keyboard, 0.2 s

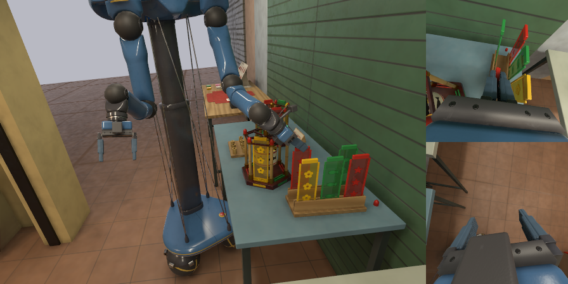R -359 360 710, -1 85 -52, -92 -22 -34, 94. L 304 429 810, 74 67 1, 2 0 -100, 9. Base. Camera 1447, -4 42 91, 100 9 0

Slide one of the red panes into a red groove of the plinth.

L> r22 x3
